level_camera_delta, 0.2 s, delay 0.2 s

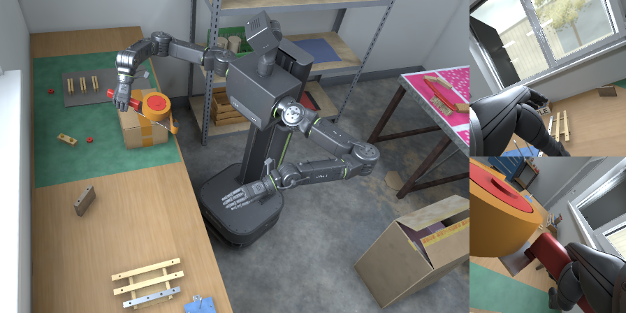R -311 1058 1084, -13 99 -9, 2 -9 -100, 0, tips -6 24 94, 19 30 68, 5 28 68, -6 22 65, -14 21 64. L 131 1049 703, -56 83 3, 69 45 56, 81, tips 12 10 103, 18 -89 104, 3 -90 106, -11 -90 102, -23 -88 86. Base. Camera 1336, 9 76 64, 99 -12 0

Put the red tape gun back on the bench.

R501499499500500499500t500502500i500499495m500501496r499500494l503499492 L501501499500500500500t500500501i500500500m500500500l500500500 B597565628
